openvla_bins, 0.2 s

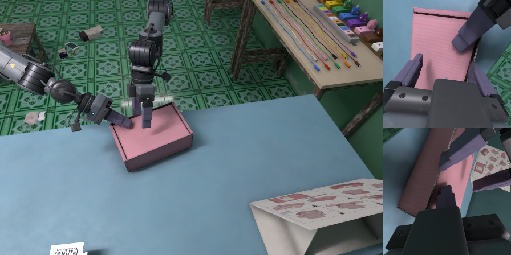R -216 -14 820, 82 45 36, 55 -44 -71, 0. L -166 -33 814, -11 89 44, -46 -44 77, 94. Base. Camera 748, 6 -61 -79

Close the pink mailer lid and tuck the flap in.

128 128 128 128 128 128 4 128 128 128 128 128 128 254 128 128 128
